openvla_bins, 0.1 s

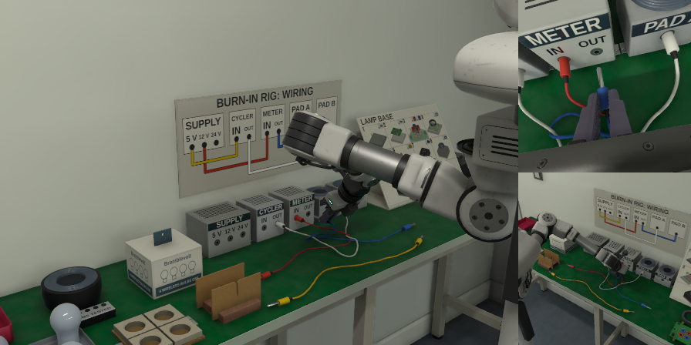R 192 131 1574, -39 60 70, 78 -18 60, 12. Base. Camera 637, 0 -96 -29

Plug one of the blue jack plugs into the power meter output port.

127 128 129 128 129 128 0 128 128 128
